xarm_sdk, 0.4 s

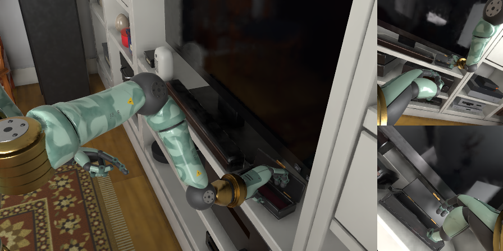R 433 -471 45, 47 -39 -79, 61 -50 61, 38, tips 13 13 104, 18 62 105, 3 67 104. L 278 -144 83, -50 -78 -37, -86 50 9, 0, tips 28 -65 80, 24 -92 102, 4 -34 54. Camera -179 -530 603, 77 32 -55, 38 -92 0
right.set_servo_cartesian([433.1, -470.7, 45.4, 142.2, 0.2, 50.3])
right.set_gripper_position(404)
right.move_thumb(13.3, 13.3, 104.4)
right.move_index(17.8, 61.9, 104.6)
right.move_middle(3.2, 66.6, 104.4)
left.set_servo_cartesian([278.0, -144.4, 83.2, 165.8, -67.6, -107.2])
left.set_gripper_position(0)
left.move_thumb(27.7, -65.3, 79.8)
left.move_index(24.0, -92.1, 102.0)
left.move_middle(4.3, -33.8, 53.9)

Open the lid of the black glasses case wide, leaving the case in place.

right.set_servo_cartesian([436.2, -473.5, 48.7, 144.7, 0.0, 50.4])
right.set_gripper_position(545)
right.move_thumb(12.3, 7.4, 104.4)
right.move_index(17.8, 70.9, 105.6)
right.move_middle(3.2, 71.6, 105.4)
left.set_servo_cartesian([277.5, -143.1, 83.5, 165.9, -67.6, -107.3])
left.move_thumb(27.6, -65.2, 79.7)
left.move_index(24.1, -92.2, 101.9)
left.move_middle(4.5, -33.9, 54.4)
